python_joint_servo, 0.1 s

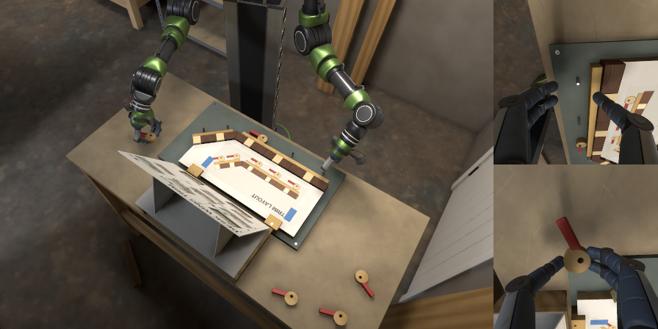R joints -1 -4 94 -14 -52 -157, 503 -238 86, 0 0 -100, -96 29 0, 31, tips 0 -24 144, 12 23 146, -12 24 146. L joints 41 5 84 42 -81 111, 445 425 92, -4 -15 -99, 89 -46 4, 51, tips 0 34 145, 12 -34 147, -12 -34 146. Torso joints 823. Base. Camera 1127 325 1094, -51 -15 -85, -28 96 -1
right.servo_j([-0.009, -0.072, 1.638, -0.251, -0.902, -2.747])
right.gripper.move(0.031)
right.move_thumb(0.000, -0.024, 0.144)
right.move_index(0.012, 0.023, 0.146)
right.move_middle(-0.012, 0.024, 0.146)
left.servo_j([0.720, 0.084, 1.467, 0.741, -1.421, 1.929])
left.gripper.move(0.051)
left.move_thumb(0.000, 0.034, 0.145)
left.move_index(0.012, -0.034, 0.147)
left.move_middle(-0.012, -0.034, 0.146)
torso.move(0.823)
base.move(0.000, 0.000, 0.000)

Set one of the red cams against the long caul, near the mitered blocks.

right.gripper.move(0.016)
right.move_thumb(0.000, 0.001, 0.135)
right.move_index(0.012, 0.001, 0.137)
right.move_middle(-0.012, 0.002, 0.137)
left.servo_j([0.762, 0.226, 1.290, 0.613, -1.149, 2.152])
left.gripper.move(0.052)
left.move_thumb(0.000, 0.035, 0.145)
